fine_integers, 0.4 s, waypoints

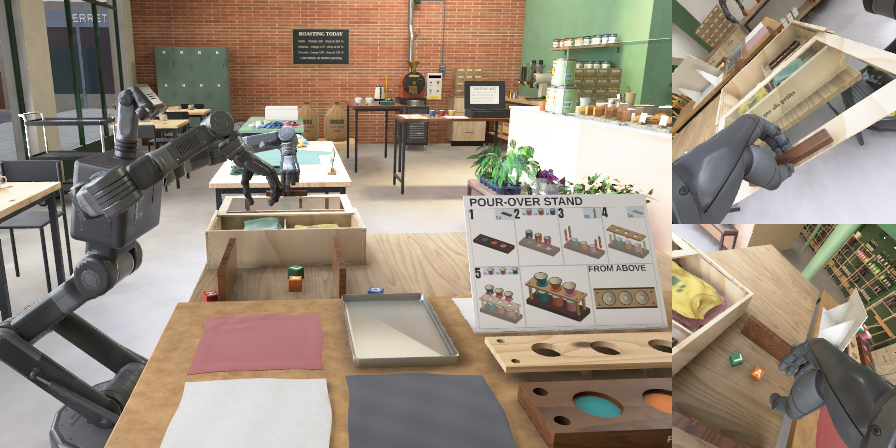R 535 -223 1052, 0 1 -100, 98 21 0, 36, tips 15 21 124, 21 72 125, 4 72 125, -13 73 122, -28 75 109. L 461 477 929, 0 1 -100, -20 98 1, 12, tips 13 -32 124, 24 -58 125, 5 -58 125, -10 -43 56, -22 -41 51. Base. Camera 899 -1699 1391, -11 96 -26, 99 11 0
53478,-22277,105237,-19700,-24404,-35,3636,1499,2102,12400,2080,7229,12532,405,7248,12510,-1280,7285,12172,-2750,7480,10893,46069,47686,92866,3138,-31258,-96,1152,1268,-3179,12379,2377,-5820,12470,522,-5841,12497,-1007,-4328,5564,-2187,-4137,5080,0,0,0

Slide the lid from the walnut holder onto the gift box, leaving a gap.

53462,-22291,105240,-19698,-24396,-46,3650,1510,2082,12401,2076,7264,12529,409,7254,12507,-1278,7290,12169,-2745,7498,10892,46121,46510,92911,3140,-31326,-87,0,1871,-7080,10379,2035,-4037,11674,497,-3898,11393,-1020,-4356,5542,-2118,-4061,5140,-2,-2,-1
